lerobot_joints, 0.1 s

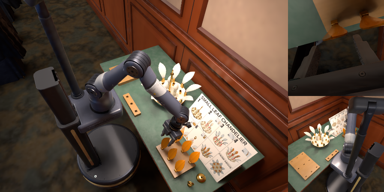R joints 53 50 79 -15 62 -44, 293 -401 113, -29 0 -96, -1 -100 0, 61. Torso joints 559. Base. Camera -55 -752 1096, 31 55 -78, 88 -48 1
{"j1.pos": 53.4, "j2.pos": 49.9, "j3.pos": 79.4, "j4.pos": -15.3, "j5.pos": 62.1, "j6.pos": -44.4, "grip.pos": 56, "t1.pos": 558.7, "forward.pos": 0.0, "left.pos": 0.0, "turn_left.pos": 0.0}

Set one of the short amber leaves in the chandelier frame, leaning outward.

{"j1.pos": 53.8, "j2.pos": 51.7, "j3.pos": 80.0, "j4.pos": -15.4, "j5.pos": 59.4, "j6.pos": -43.6, "grip.pos": 56, "t1.pos": 558.6, "forward.pos": 0.0, "left.pos": 0.0, "turn_left.pos": 0.0}
